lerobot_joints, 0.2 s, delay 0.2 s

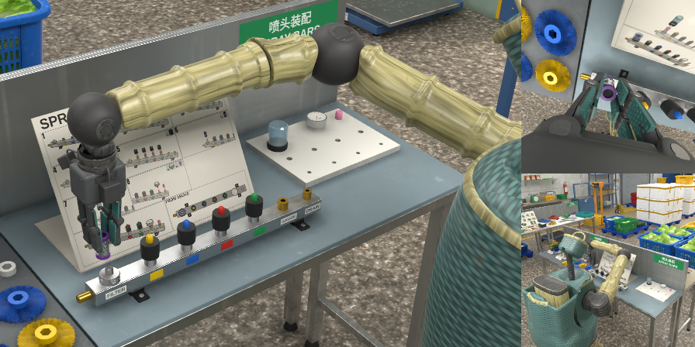R joints 107 -9 84 72 -72 -87 88, 675 366 131, 1 0 -100, -14 -99 0, 22. Torso joints 505. Base. Camera -344 1092 1050, 56 -63 -54, -72 -69 4
{"j1.pos": 106.7, "j2.pos": -9.3, "j3.pos": 84.1, "j4.pos": 72.2, "j5.pos": -72.1, "j6.pos": -87.0, "j7.pos": 88.1, "grip.pos": 20, "t1.pos": 505.5, "forward.pos": 0.0, "left.pos": 0.0, "turn_left.pos": 0.0}

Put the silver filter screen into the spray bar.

{"j1.pos": 106.4, "j2.pos": -9.4, "j3.pos": 84.3, "j4.pos": 74.7, "j5.pos": -72.6, "j6.pos": -86.4, "j7.pos": 90.6, "grip.pos": 16, "t1.pos": 505.6, "forward.pos": 0.0, "left.pos": 0.0, "turn_left.pos": 0.0}
